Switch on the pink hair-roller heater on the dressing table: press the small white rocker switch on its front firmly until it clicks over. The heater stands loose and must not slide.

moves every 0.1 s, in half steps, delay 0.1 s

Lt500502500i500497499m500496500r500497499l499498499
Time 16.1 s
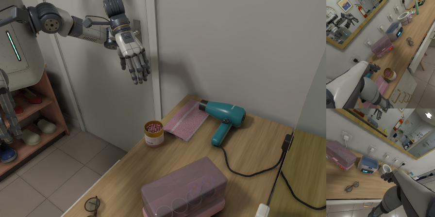C538 R421575344500600499550500414096t515488623i521606624m504606625r487607622l472604602e342542360 L469599432500600499449501586096t515512623i521394624m504394625r487393622l472396602e443594503

Lt499511495i501494497m500493499r499494498l499497498
Lt498517492
Lt499515492r500497499
Lt499509495
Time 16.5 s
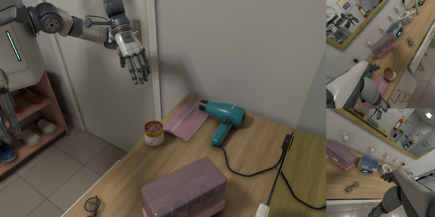C538 R421575344500600499550500414096t515488623i521606624m504606625r487607622l472604602e342542360 L469599432500600499449501586096t514525617i522392623m504387624r487388620l471394601e443594503

hold
hold
hold
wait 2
L516498475494502497500
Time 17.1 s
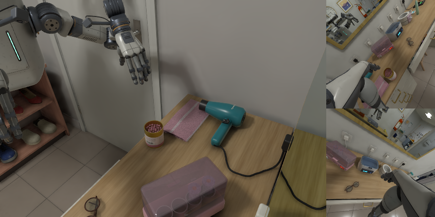C538 R421575344500600499550500414096t515488623i521606624m504606625r487607622l472604602e342542360 L469599432500600499449501586096t513531614i522392623m504387624r487387620l471394601e443594503

L533494449488502495500
L546490430485502493500
L555490418483504490500
L558490411481504490500
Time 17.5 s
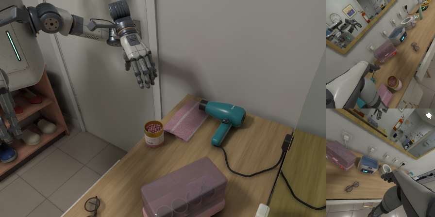C538 R421575344500600499550500414096t515488623i521606624m504606625r487607622l472604602e342542360 L477597420504599491451510587096t513531614i522392623m504387624r487387620l471394601e447591501

L556488410481504492500
L551488418481504492500
L544492430483502492500
L544492434483502492500
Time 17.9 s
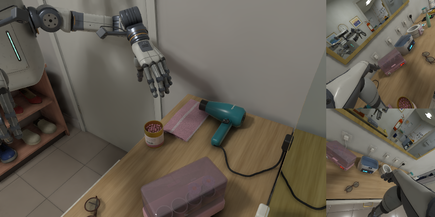C538 R421575344500600499550500414096t515488623i521606624m504606625r487607622l472604602e342542360 L489595402509597478455523586096t513531614i522392623m504387624r487387620l471394601e456579495

L553490424481502490500e512542427
L556488412481502490500e508558404
L554490408481504490500
L554488408481504490500
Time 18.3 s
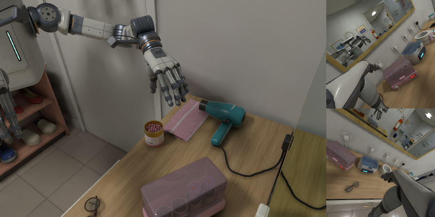C538 R421575344500600499550500414096t515488623i521606624m504606625r487607622l472604602e342542360 L500593385514593466458537583096t513531614i522392623m504387624r487387620l471394601e459584480

L556488406479504490500
L556490408479504490500
L554492414481504490500
L549490424483502490500
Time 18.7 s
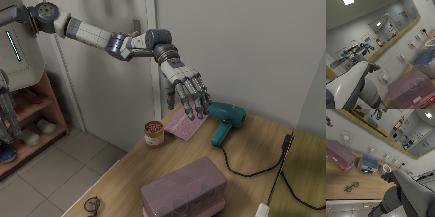C538 R421575344500600499550500414096t515488623i521606624m504606625r487607622l472604602e342542360 L513591365518586452463551578096t513531614i522392623m504387624r487387620l471394601e459587459

L540490435487502493500
L528494450
L514498473496500496500
hold
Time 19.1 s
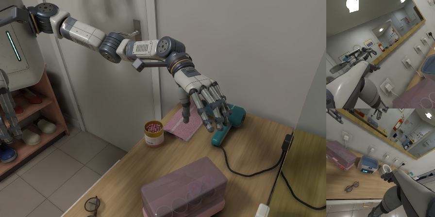C538 R421575344500600499550500414096t515488623i521606624m504606625r487607622l472604602e342542360 L521589353520582446466558574096t513531614i522392623m504387624r487387620l471394601e457580442

hold
hold
R500504500 L500504500
R500514500e500514500 L500514500e500512500
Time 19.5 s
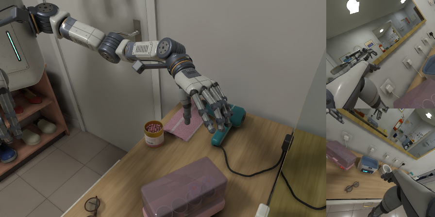C538 R421575344500600499550500414096t515488623i521606624m504606625r487607622l472604602e342542360 L521589352522581445467559574096t513531614i522392623m504387624r487387620l471394601e456579441

R500528500e500528500 L500526500e500526498
R500540500e500538500 L500540500e500536500
R500546500e498542498 L500548500e500540500
R500544500e498540500 L500544500e500540500
